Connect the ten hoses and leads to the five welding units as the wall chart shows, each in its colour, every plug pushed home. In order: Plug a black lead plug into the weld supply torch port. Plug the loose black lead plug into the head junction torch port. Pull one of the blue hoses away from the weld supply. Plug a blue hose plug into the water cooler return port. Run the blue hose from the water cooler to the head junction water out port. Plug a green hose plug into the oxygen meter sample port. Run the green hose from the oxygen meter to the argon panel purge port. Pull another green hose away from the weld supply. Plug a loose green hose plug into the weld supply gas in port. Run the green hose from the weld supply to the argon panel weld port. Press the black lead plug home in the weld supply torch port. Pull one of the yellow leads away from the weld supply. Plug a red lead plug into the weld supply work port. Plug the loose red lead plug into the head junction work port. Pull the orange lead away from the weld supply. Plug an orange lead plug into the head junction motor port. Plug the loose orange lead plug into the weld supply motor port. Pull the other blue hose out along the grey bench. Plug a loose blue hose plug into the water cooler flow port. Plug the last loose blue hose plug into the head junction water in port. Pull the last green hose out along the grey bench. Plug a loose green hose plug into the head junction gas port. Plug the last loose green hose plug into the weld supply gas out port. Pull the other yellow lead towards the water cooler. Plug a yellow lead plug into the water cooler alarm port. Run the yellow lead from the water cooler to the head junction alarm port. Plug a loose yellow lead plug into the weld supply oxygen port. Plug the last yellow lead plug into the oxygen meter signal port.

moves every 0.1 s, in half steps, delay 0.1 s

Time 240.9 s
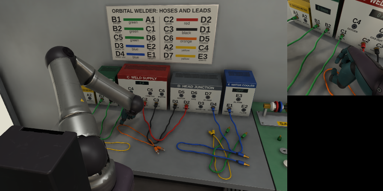C532 R464685484459591507517500598007t518531606i518563608m507544574r490540566l479539560e426578430

R504500498
hold
hold
hold
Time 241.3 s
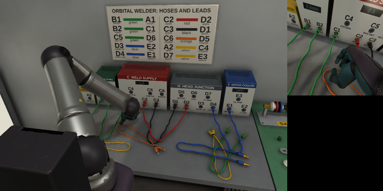C532 R465686484461591512530500595007t518531606i518563608m507544574r490540566l479539560e424577428

R501516498
R501534498
R501548498e496546521
R501548498501500498500
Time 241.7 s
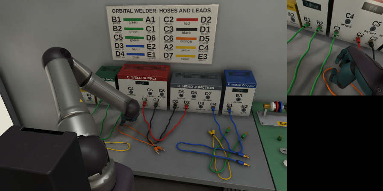C532 R465689484461591512530500595007t518531606i518563608m507544574r490540566l479539560e424578429

R501534498
R501518498
hold
hold
